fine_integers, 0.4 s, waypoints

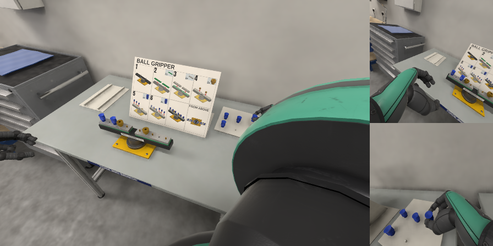R 257 -689 72, 69 34 -64, 49 -87 7, 7, tips 15 30 124, 16 60 125, 7 44 64, -10 41 57, -22 41 52. L 588 93 183, -15 -75 -64, -98 20 0, 40, tips 15 -19 124, 24 -75 125, 7 -74 125, -10 -40 66, -22 -39 59. Base. Head -42 43. Camera 73 -56 567, 53 -49 -70, -67 -74 2
25747,-68939,7179,-26140,-7276,-12457,693,1520,3017,12400,1582,5982,12541,676,4438,6363,-951,4099,5686,-2162,4070,5186,58794,9285,18323,15044,-18351,6996,4016,1485,-1926,12412,2411,-7467,12541,670,-7416,12496,-964,-4025,6613,-2153,-3932,5932,0,0,0,-7330,7514

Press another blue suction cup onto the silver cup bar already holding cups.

27464,-64120,14825,-25826,-7695,-12418,0,1698,4787,11842,1843,4362,11969,673,4538,6246,-1023,4362,5534,-2181,4217,5040,58805,9327,18308,15044,-18350,6998,4038,1506,-1970,12415,2411,-7439,12542,672,-7385,12499,-964,-4024,6620,-2138,-3934,5941,-6,-3,1,-7301,7504
